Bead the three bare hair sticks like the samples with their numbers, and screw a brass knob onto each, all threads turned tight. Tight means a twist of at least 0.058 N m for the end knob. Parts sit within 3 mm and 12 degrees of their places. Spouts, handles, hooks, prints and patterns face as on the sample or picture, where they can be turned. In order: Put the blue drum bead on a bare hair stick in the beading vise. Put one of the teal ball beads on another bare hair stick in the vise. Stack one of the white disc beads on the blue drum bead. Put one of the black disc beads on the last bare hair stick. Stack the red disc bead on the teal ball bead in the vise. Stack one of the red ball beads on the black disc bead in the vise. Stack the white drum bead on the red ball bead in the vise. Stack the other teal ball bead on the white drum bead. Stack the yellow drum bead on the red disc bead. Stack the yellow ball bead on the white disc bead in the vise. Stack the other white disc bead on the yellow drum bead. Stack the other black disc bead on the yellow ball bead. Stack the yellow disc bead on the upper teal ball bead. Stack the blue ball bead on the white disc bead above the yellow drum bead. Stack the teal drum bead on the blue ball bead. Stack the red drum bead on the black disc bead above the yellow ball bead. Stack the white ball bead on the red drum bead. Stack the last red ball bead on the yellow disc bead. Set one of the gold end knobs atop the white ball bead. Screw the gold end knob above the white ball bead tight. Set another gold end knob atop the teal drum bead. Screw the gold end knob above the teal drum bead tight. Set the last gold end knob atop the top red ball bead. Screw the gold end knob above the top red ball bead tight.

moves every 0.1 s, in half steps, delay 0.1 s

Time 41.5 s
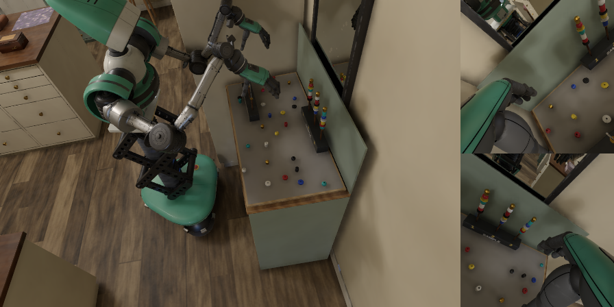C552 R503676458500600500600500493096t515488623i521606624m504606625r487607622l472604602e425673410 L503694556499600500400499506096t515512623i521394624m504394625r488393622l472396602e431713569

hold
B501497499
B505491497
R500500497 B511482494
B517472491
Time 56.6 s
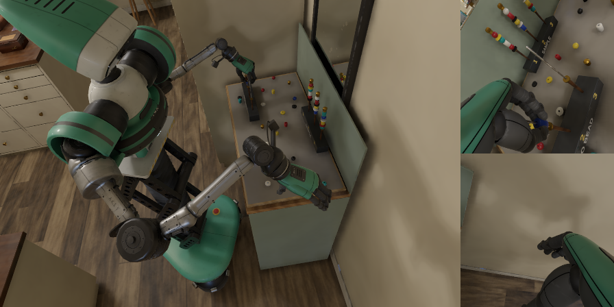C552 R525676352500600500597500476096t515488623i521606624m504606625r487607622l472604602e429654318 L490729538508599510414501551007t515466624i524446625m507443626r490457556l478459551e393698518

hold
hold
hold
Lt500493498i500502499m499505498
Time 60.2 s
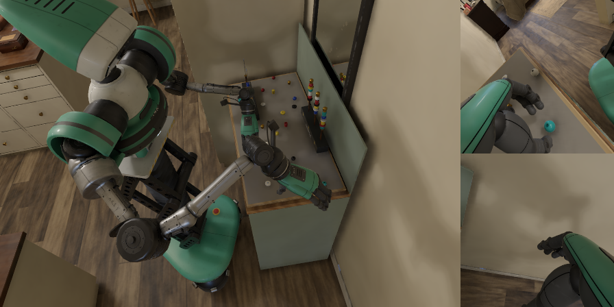C552 R524676352500600500597500476096t515488623i521606624m504606625r487607622l472604602e429654318 L484754466499600501505499600041t515481624i524425625m506426625r490460566l479461560e412701517

L499512502499502502500t500497500i500503500m500503500
L499524502t500495500i500505500m500505500
L499528502i500505500m500505500
L499524502t500496500i500505500m500505500
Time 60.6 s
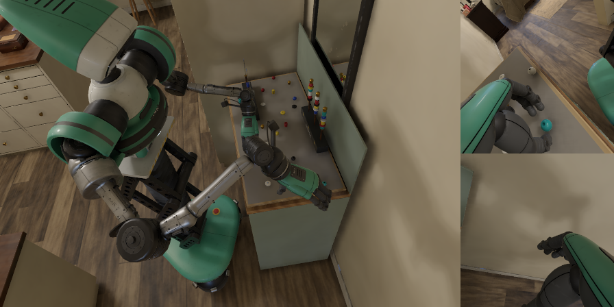C552 R525676352500600500597500476096t515488623i521606624m504606625r487607622l472604602e429654318 L484758466498600500506500600034t515478624i524429625m506429625r490460566l479461560e412701517

L497518500t500496500i500505500m500505500
L498508499i500505500m500505500
L500502500t500496500i500505500m500505500
L500500500500502500500t500496500i500505500m500505500
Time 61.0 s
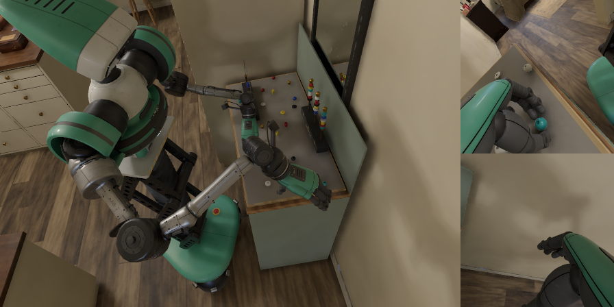C552 R525676352500600500597500476096t515488623i521606624m504606625r487607622l472604602e429654318 L484761466499600500506500600024t515474624i524435626m506435625r490460566l479461560e412702516

L500500500500500500500t500496500i500506500m500505500
L500500500500498500500t500496500i500506500m500505500
Lt500496500i500506500m500505500
L500496500t500501500i500506500m500501500
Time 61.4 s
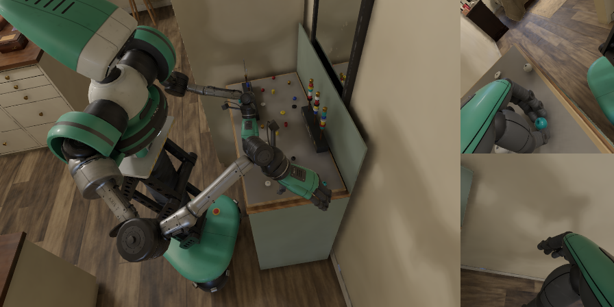C552 R525676352500600500597500476096t515488623i521606624m504606625r487607622l472604602e429654318 L484761466499600500506500600014t515470624i524442626m506440626r490460566l479461560e412702516

L499484502t500498499i500502499m500502499
L500468503t500492498i499503499m500504498r500500499l500500499
L502446510500492500500t501486496i499503498m500506497r500500497l500500497e491496508
L505432522500484500500t501488497m500505498
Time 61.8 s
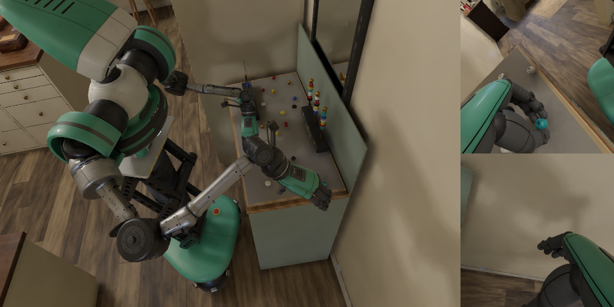C552 R525676352500600500597500476096t515488623i521606624m504606625r487607622l472604602e429654318 L484756467499600500505500600013t515470624i524444626m506442625r490460565l479461559e412701517

L507426539500476500500t501489497i499505498r500500497
L509424556500470500500t501488497m500506497r500500497l501499498
L511424566500468500500t501486496i498506498m500507497l501499498
L514426568500468500500r500500497l501499498
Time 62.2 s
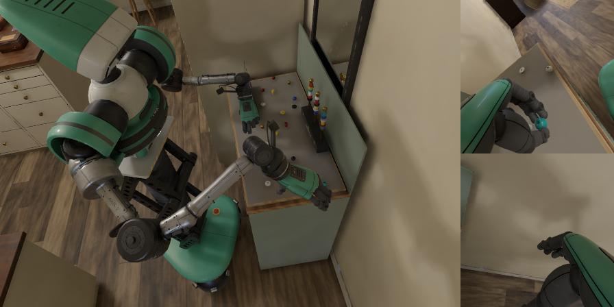C552 R525676352500600500597500476096t515488623i521606624m504606625r487607622l472604602e429654318 L486740476499600500486500599011t515469624i524444625m506442625r490460561l479460556e407699521

L514428568502468501500l500500498e487492510
L514430568502468501500r500499497l500500498
L513432570502466501500l500500498
L513432570499466502500
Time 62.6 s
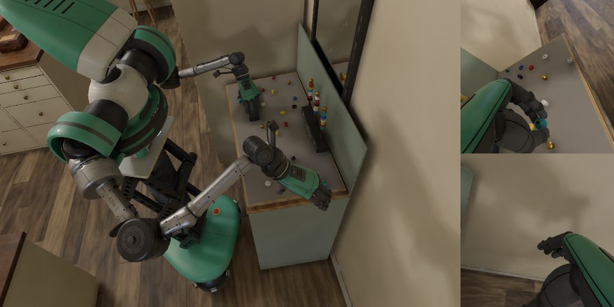C552 R525676352500600500597500476096t515488623i521606624m504606625r487607622l472604602e429654318 L489725491499600500463500593011t515469624i523444625m506442625r490459558l479460553e404696524

L515430571500468500500r500499498l500499498
L515432571502468501500
L514436568502470501500
L513442564500472500500r499499499
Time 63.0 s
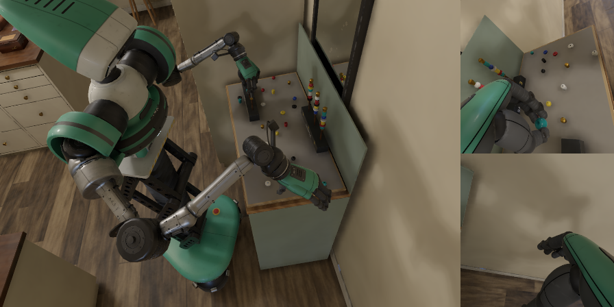C552 R524676352500600500597500476096t515488623i521606624m504606625r487607622l472604602e429654318 L491710506499600500441500581011t515469624i523444625m506442625r490458556l478459551e404694527

L510456552500478500500
L507472539502484501500
L504488521502492501500
hold
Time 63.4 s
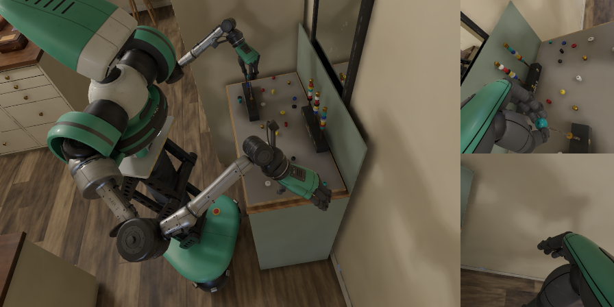C552 R525676352500600500597500476096t515488623i521606624m504606625r487607622l472604602e429654318 L493702516498600500430499571011t515469624i523444625m506442625r489458556l478459551e407692529

hold
hold
hold
L500508497505500504500
L501518496507500508500
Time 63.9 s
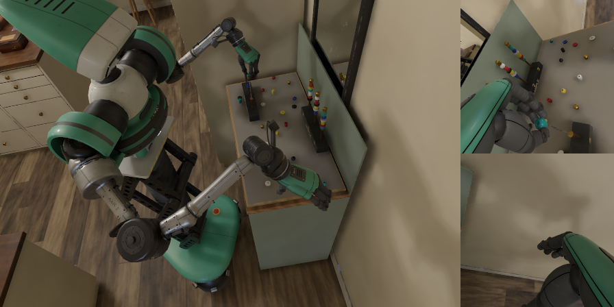C552 R525676352500600500597500476096t515488623i521606624m504606625r487607622l472604602e429654318 L493702517498600500430499571011t515469624i523444625m506442625r489458556l478459551e407692530

L503520497
L501518498
L500516500
L499514502
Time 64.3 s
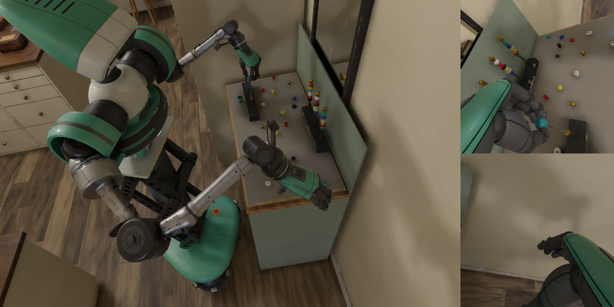C552 R525676352500600500597500476096t515488623i521606624m504606625r487607622l472604602e429654318 L494706516495600503430495571011t515469624i523444625m506442625r489458556l478459551e407692530

L500510500
R500500500
hold
hold
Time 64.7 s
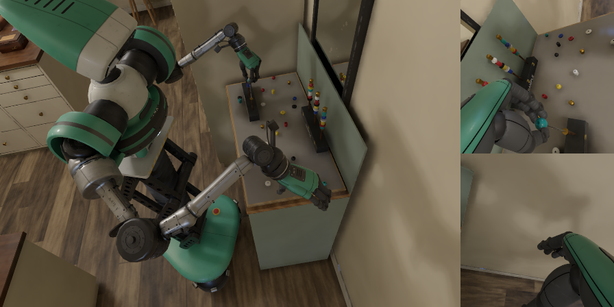C552 R524676352500600500597500476096t515488623i521606624m504606625r487607622l472604602e429654318 L493708516495600503430495571011t515469624i523444625m506442625r489458556l478459551e406692529

L500526500
L500556500
L500576500
L500580500
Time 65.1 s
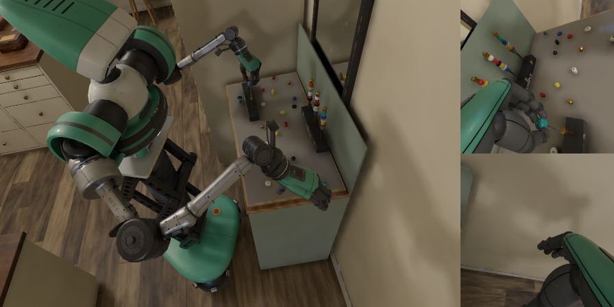C552 R524676352500600500597500476096t515488623i521606624m504606625r487607622l472604602e429654318 L493714516495600502430495571011t515469624i523444625m506442625r489458556l478459551e404693528

L498572499
L498556499
L500530500
hold
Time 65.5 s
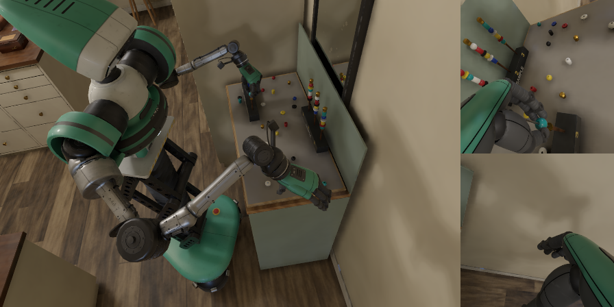C552 R524676352500600500597500476096t515488623i521606624m504606625r487607622l472604602e429654318 L493729516495600502430495571011t515469624i523444625m506442625r489458556l478459551e401695524

hold
hold
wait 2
L501498498
hold
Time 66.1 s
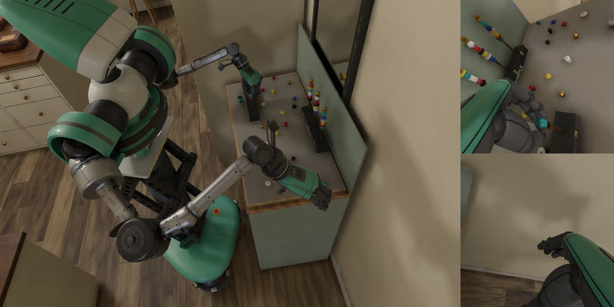C552 R524676352500600500597500476096t515488623i521606624m504606625r487607622l472604602e429654318 L493730516495600503430495571011t515469624i523444625m506442625r489458556l478459551e400696524

hold
L500498500500498500500t501489497i499504499m499505498
Lt500496499i500501499m500502499
Lt500501500i500499500m500499500
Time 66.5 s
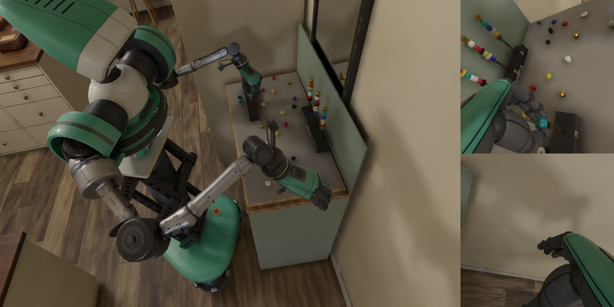C552 R524676352500600500597500476096t515488623i521606624m504606625r487607622l472604602e429654318 L493730516495600503429494571011t515469624i523444626m506442625r489458556l478459551e400696524

L500496500500502500500t500501500i500499500
L500476500t500502500i500498500m500498500
L500454500t500502500i500497500m500498500
L500430500t500505500i500493500m500492500r500501501l500501501
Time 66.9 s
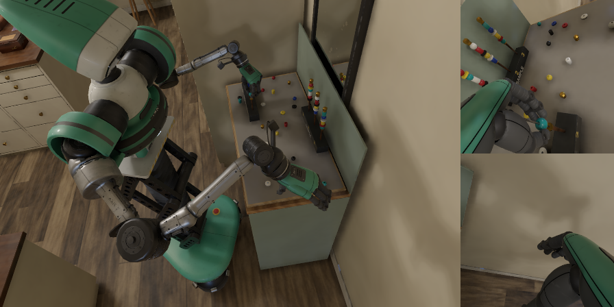C552 R524676352500600500597500476096t515488623i521606624m504606625r487607622l472604602e429654318 L493726516495600503430495571016t515472624i524442625m506440625r489458556l478459551e401695525

L500412500t500508500i500488500m500489500r501503503l501502503
L500404500t500506500r500502506l501502505
L500408500t500502500r500501505l501501503
L500420500l500500502
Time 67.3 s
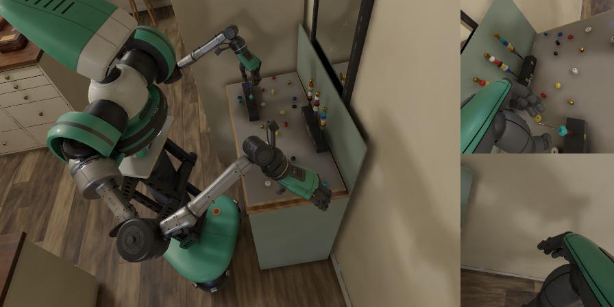C552 R524676352500600500597500476096t515488623i521606624m504606625r487607622l472604602e429654318 L493708516495600503430495571034t515478624i524430625m506429625r490460560l479461555e405692529

L500438500i500499500r500500502l500500502
L500464500r500500502
L500488500r500500502
Lr500500502l501500502
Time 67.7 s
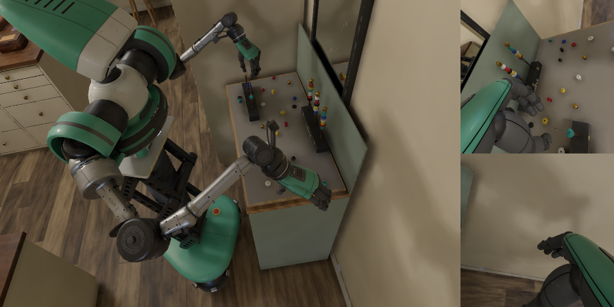C552 R524676352500600500597500476096t515488623i521606624m504606625r487607622l472604602e429654318 L494697516495600503430495571034t515478624i524429625m506429626r490460563l478461557e410689533

Lr500500502
Lr500500502
Ll500500501
Lt500501500i500498500m500501499
Lt500508501i499490502m499509494
Lt500520502i496478502m499520479
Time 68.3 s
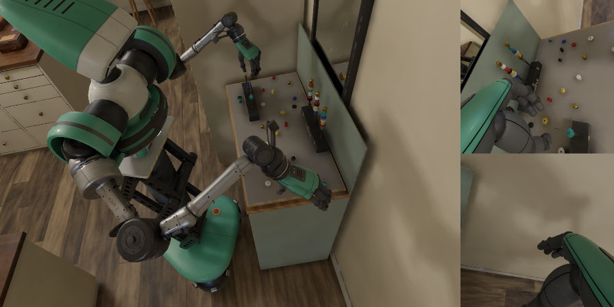C552 R524676352500600500597500476096t515488623i521606624m504606625r487607622l472604602e429654318 L494697516495600503430495571035t515478624i524428625m506430625r490460566l479461559e410689533

Lt500529500i496471499m500526461
Lt500526497i494477496m501517458
Li494487496
Li496495498m501501491
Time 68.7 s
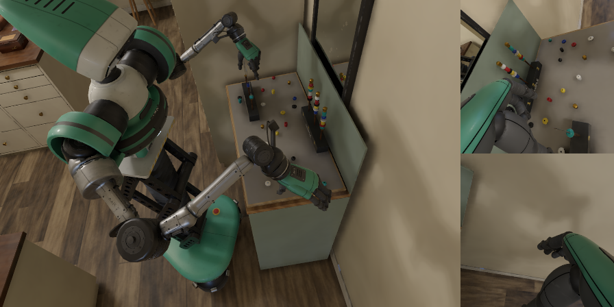C552 R524676352500600500597500476096t515488623i521606624m504606625r487607622l472604602e429654318 L494697516495600503430495571066t515508624i518397625m506456581r490460566l478461559e410689533

Lm500500496
hold
Lt500496501i500501500
L503500505502494501500t500488502i500506502
L508504512504486501500t500485501i500511502
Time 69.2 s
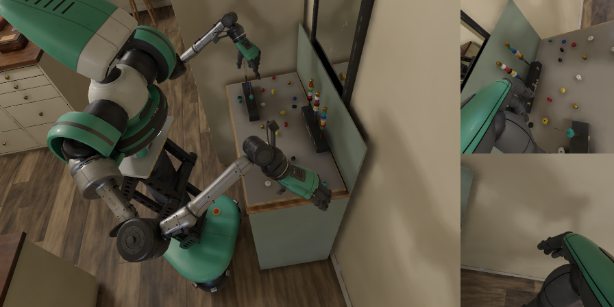C552 R524676352500600500597500476096t515488623i521606624m504606625r487607622l472604602e429654318 L494697516495600503430495571071t515511623i515395624m506456574r490460566l478461559e410689533

L513508518507476501500t500486496i500516499
L517510524509470502500t500489491i500512496
L517514527510466503500t501489484i500510490
L518520525512464502500t501491486i501510484
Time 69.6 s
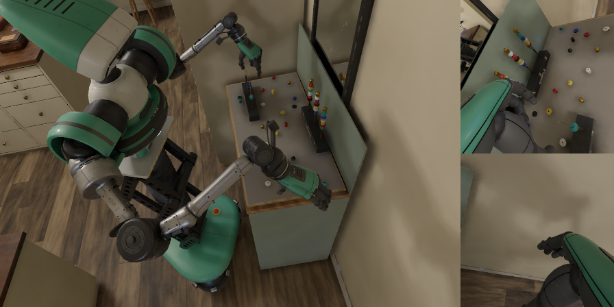C552 R524676352500600500597500476096t515488623i521606624m504606625r487607622l472604602e429654318 L496699520493600506420491559044t515493621i515412624m506456574r490460566l478461559e410689533

L515524523512464502500t501489491i501511487
L514528521512464502500t500496496i501510492
L512530517512466502500t500497499i500503498
L512532514512466502500t500497499i500504499
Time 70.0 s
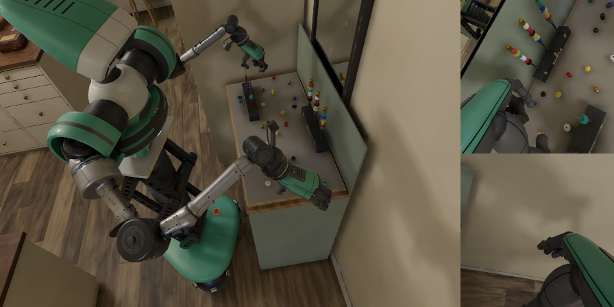C552 R524676352500600500597500476096t515488623i521606624m504606625r487607622l472604602e429654318 L499704525488599512407485535026t516481607i516425608m506456574r490460566l478461559e409689533

L512532514512464502500t500498499
L510534513512464502500t500501500i500501500
L510534510512464502500t500501500i500501500
L508534509512464502500t500498500i500504499m500500499r500500499l500500499
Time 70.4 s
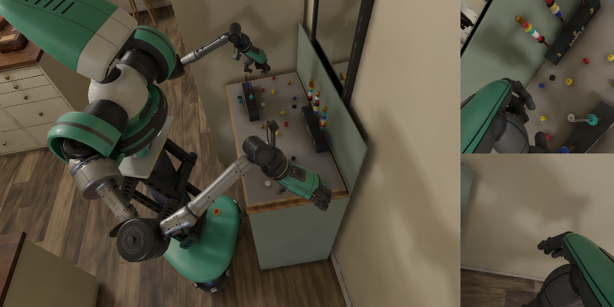C552 R524676352500600500597500476096t515488623i521606624m504606625r487607622l472604602e429654318 L501711529483597516402481508022t516479606i517428607m506456574r490460566l478461559e409690532

L508536509512466502500t500498500i500501500m500500501r500499500l501500500
L507538508512466502500t500498500i500502500m500501500
L505538507512464502500i500498501m500500501r500500501l500500501
L505536507512464502500
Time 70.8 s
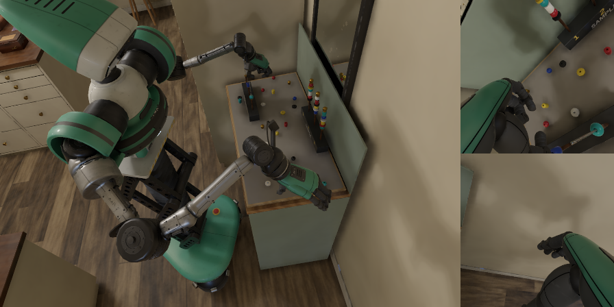C552 R524676352500600500597500476096t515488623i521606624m504606625r487607622l472604602e429654318 L503719531476595519404480481020t516478606i517430607m506457574r490460566l479461559e411691531

L503536505512464502500
L505536504512466502500
L505538504512466502500
L503538505510464503500
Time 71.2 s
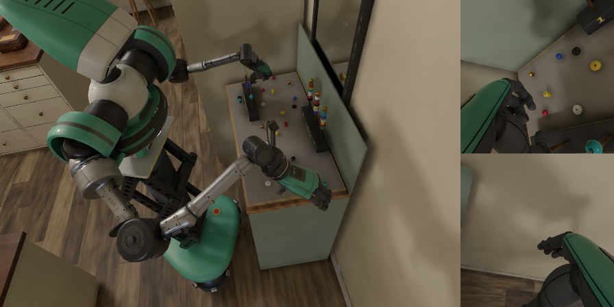C552 R524676352500600500597500476096t515488623i521606624m504606625r487607622l472604602e429654318 L503727532470593520413482454020t516478606i517429608m506456575r490460566l478461560e415694528

L502538504510464503500
L503536503512466502500
L502536501512468502500
L502536501510468500500
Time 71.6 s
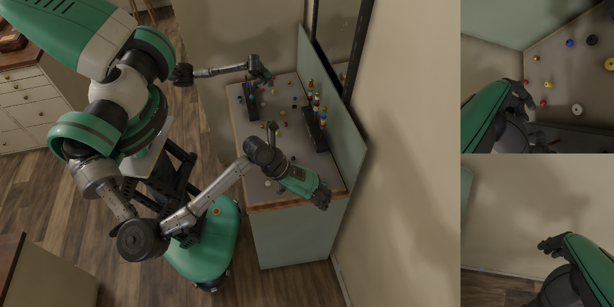C552 R524676352500600500597500476096t515488623i521606624m504606625r487607622l472604602e429654318 L504735533463591519428485432020t516478606i517429608m506456575r490460566l478461560e421696523

L502538501509466502500
L503538503510466503500
L503538503512466502500
L502538501512464502500
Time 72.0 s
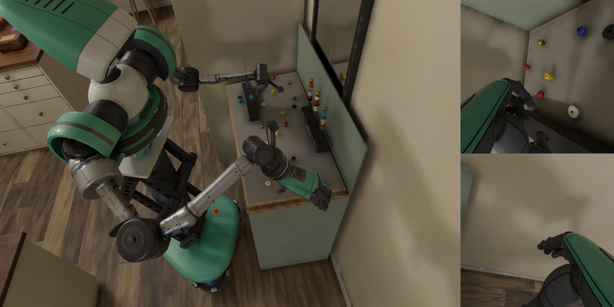C552 R524676352500600500597500476096t515488623i521606624m504606625r487607622l472604602e429654318 L504743533457589515448490415020t516478606i517429608m506456575r490460566l478461560e427699517

L500538500512464502500
L502536501510464503500
L502536501510466503500
L502536501512466502500
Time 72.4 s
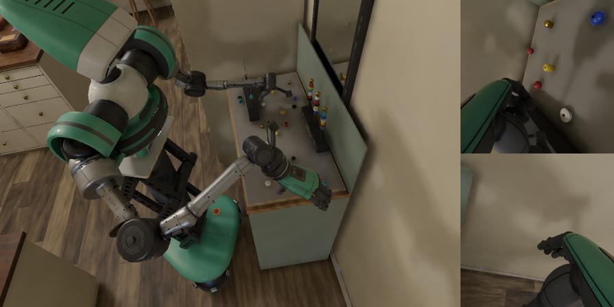C552 R524676352500600500597500476096t515488623i521606624m504606625r487607622l472604602e429654318 L504751533452587511472496404020t516478606i517429608m506456575r490460566l478461560e435700510

L500532500510472500500
L500522500507480501500
L499512502503488500500
hold
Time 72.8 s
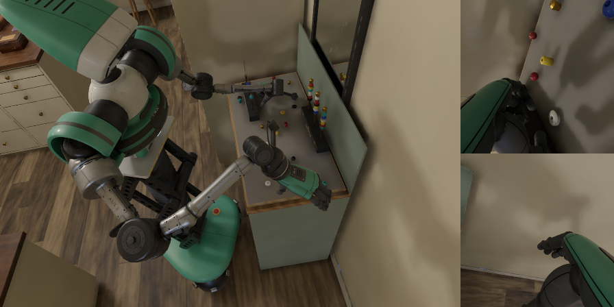C552 R525676352500600500597500476096t515488623i521606624m504606625r487607622l472604602e429654318 L504757533449586507493503400020t516478606i517429608m506456575r490460566l478461560e443699504

L500500500500500500500
hold
hold
L500508500
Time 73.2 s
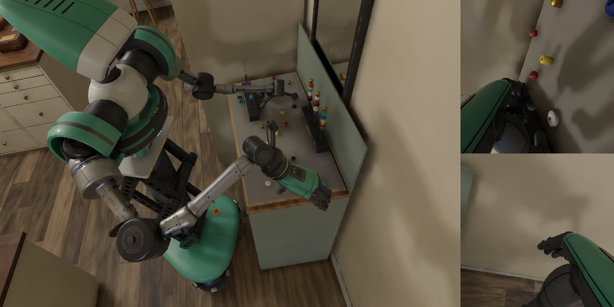C552 R524676352500600500597500476096t515488623i521606624m504606625r487607622l472604602e429654318 L504758533449586506494504400020t516478606i517429608m506456575r490460566l478461560e444699503

L500520500
L500526500500502500500
L500526500
L500522500
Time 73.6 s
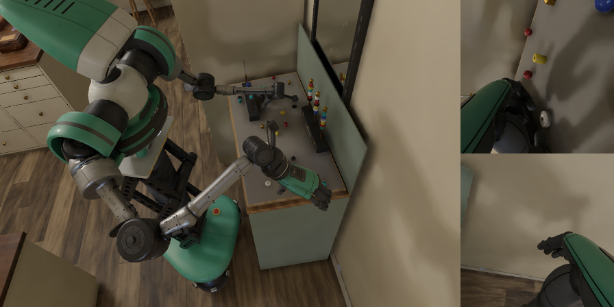C552 R524676352500600500597500476096t515488623i521606624m504606625r487607622l472604602e429654318 L504762533449586506494503400020t516478606i517429608m506456575r490460566l478461560e444699502

L500516500
L500508500
hold
Lt501500501
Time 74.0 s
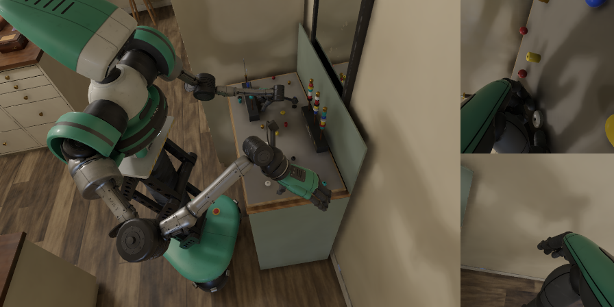C552 R524676351500600500597500476096t515488623i521606624m504606625r487607622l472604602e429654318 L504765533449586506494504400020t516477606i517428608m506456575r490460566l478461560e445699501

hold
Li500501500
L499504502t502495500i501505500
hold
Li501505500
Li500505500
Li500505500
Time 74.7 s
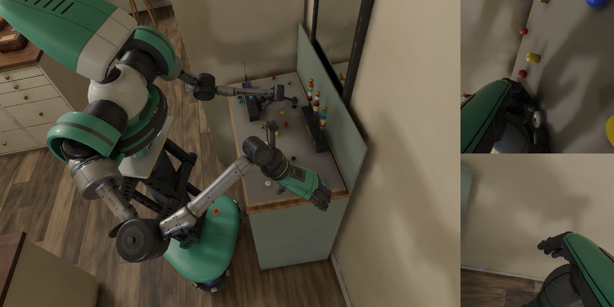C552 R524676351500600500597500476096t515488623i521606624m504606625r487607622l472604602e429654318 L504765533449586506494504400016t516474606i517431608m506456575r490460566l478461560e445699502

Lt501498500i500505500
Lt501497500i501505500
Lt501497500i501505500
Lt501497500i501506499
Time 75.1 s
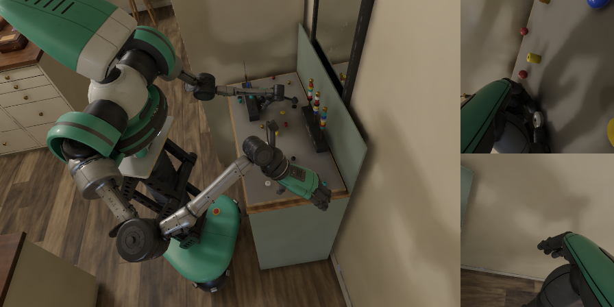C552 R524676352500600500597500476096t515488623i521606624m504606625r487607622l472604602e429654318 L504765534449586507494504400012t517472606i517434608m506456575r490460566l478461560e445699502

Lt501497500
Lt501500500i500503499m500500499r500500499l501500499
Lm500500497r500500497l501500498
L498502499l501500497
